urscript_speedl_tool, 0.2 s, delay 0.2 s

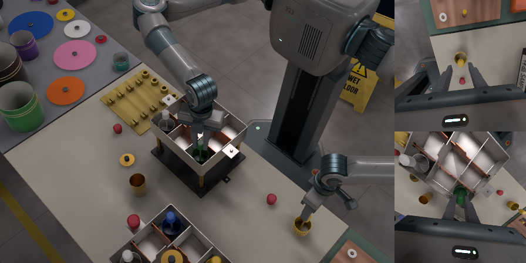R 16 1060 688, 0 100 0, 96 0 -27, 23. L 359 1160 508, 0 100 0, -71 0 -71, 50. Base. Camera 2111, 0 82 57, 100 -1 0

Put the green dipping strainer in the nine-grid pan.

speedl(in_tool([0.000, 0.000, 0.000, 0.00, 0.00, 0.00]), a=5) # right
rq_move(229) # right
speedl(in_tool([0.000, 0.000, 0.000, 0.00, 0.00, 0.00]), a=5) # left
rq_move(155) # left
set_base([0.000, 0.000, 0.00])
